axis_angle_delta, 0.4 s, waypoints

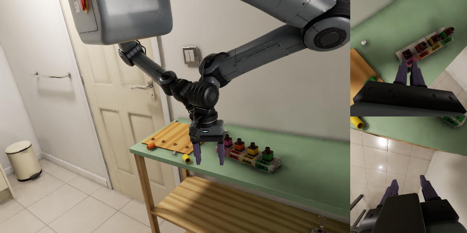R 150 -120 123, 0 0 -100, 71 -71 0, 60. L 317 62 105, 45 -25 -86, -49 -87 0, 14. Base. Camera -231 -683 538, 42 83 -36, 86 -50 -14

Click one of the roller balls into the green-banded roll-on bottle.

right position: 0.0 0.0 0.0
left position: 3.0 -8.2 0.6; rotation: -0.51 -0.86 -0.08 26.3; gripper: 0.0
base: 0.0 0.0 0.0
